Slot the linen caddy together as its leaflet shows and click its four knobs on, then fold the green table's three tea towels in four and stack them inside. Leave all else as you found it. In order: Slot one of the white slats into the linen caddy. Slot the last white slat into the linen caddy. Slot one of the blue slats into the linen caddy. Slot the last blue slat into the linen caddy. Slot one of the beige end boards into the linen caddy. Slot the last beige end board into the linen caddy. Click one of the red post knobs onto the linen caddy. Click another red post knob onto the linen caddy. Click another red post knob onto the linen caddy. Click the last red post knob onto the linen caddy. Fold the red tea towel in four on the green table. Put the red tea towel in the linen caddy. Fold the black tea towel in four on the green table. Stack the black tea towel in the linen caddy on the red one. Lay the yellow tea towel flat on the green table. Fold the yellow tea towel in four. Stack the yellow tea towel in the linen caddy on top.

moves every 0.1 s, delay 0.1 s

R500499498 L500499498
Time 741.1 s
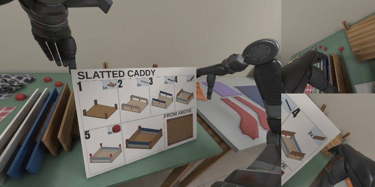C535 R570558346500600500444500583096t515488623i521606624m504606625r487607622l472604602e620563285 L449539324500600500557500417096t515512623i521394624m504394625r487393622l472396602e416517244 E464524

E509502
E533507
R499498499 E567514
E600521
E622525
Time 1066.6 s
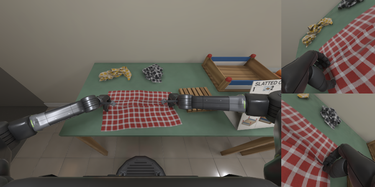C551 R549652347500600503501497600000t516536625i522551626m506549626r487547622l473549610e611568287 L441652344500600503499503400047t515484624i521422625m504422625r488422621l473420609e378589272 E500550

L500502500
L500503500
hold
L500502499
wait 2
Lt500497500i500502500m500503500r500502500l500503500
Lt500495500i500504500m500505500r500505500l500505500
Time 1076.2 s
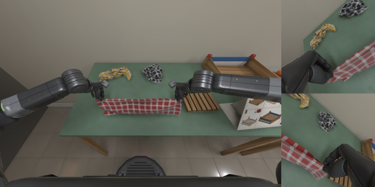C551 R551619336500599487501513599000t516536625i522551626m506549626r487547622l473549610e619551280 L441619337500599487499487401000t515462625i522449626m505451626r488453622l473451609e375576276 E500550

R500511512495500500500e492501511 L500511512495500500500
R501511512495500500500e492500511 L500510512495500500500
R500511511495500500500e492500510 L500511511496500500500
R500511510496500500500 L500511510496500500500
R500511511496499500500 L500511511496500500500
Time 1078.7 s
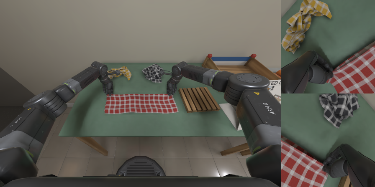C551 R551649369499587450501550587000t516536625i522551626m506549626r487547622l473549610e585568305 L442648370499587450499450413000t515462625i522449626m505451626r488453622l473451609e410584301 E500550

L500500501
hold
hold
Rt504538481i497480491m499488493 L499499499t504463481i497521490m500512493r500499500
Rt502527488i498488494m498493495r500503500l499503500 Lt502474489i498513494m500506496r500497500l500497500
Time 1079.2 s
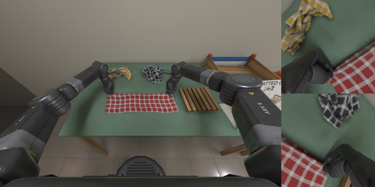C551 R551649370499586449501551586000t516536625i522551626m506549626r487547622l473549610e583569306 L442649371499586449499449414000t515462625i522449626m505451626r488453622l473451609e412583303 E500550

R500498500t500510497i499499498m499502498r500507500l499506500 Lt500491497i499501498m499497498r500493500l499492501
Rt500501499i500505500m501507499r500508500l499508500 L500498499t499500500i499494501m498494499r500493500l500493500
Ri500503499m501506499l500506500 Lt499501499i500496499m499494499r500493500l500495500
Rt499499500i500502499m501504499l501504500 Li500498499m499496500r500496500l500497499
Rm501501500 Lt500501500m500498500r500498500l500498500
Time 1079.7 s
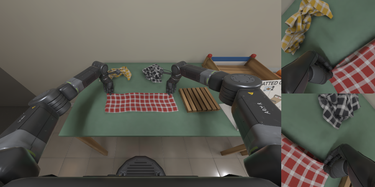C551 R551649370499586450501550586002t515539624i521555625m504556625r487555622l472557609e583569306 L442649372499586449499449414002t515462624i521444626m504445625r488445621l472444609e412583303 E500550

Rt500499500i499500500l500501500
Rt500497500i500502500m500502500r500503500l500503500 Lt500503500i500498500m500498500r500497500l500497500
L500498499m500498500
R500498499t500495500i500505500m500504500r500506500l500505500 L500497500t500505500i500496500m500496500r500495500l500495500
R500497499t500496500m500504500l500504500 Lt500504500i500496500m500496500r500496500l500495500
R500496500t500496500i500504500m500504500r500505500l500504500 L501497499t500504500i500495500m500496500r500496500l500495500
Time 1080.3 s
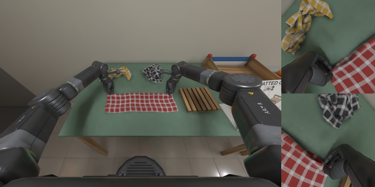C551 R551649370499586450501550586009t515535624i521559625m504559625r487559622l473561609e583569306 L442649372499586449499449414009t515465624i521442625m504441625r488441621l472439609e412583303 E500550

Rt500495500i500505500m500505500r500505500l500505500 L501497499t500505500i500495500m500495500r500495500l500495500
R500497500 L500497500
R500497499t500495500i500505500m500505500r500505500l500505500 L500497500t500505500i500495500m500495500r500495500l500495500
R500497499 L500497499t500504500m500496500
R500498499t500496500i500504500m500504500r501504500l500504500 L500497499t500504500i500496500m500496500r500496500l500496500
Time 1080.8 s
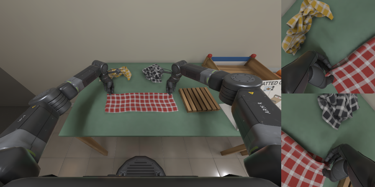C551 R551648371499586450501550586022t515528624i521565625m504565625r487566622l472568609e583568306 L442648372499586449499449414022t515472624i521435625m504435625r488434621l472432609e412583303 E500550

R500498499 Lr500498500
Rr500501500
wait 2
R500497500t500499500m500501500r500501500l500501500 L500497500501500500500t500501500i500499500m500499500r500499500
R500496502501500500500t500497500i500502500m500502500r500502500l500502500 L500496502t500503500i500498500m500498500r500498500l500498500
R500494505e494496502 L500494504501500500500r500498500
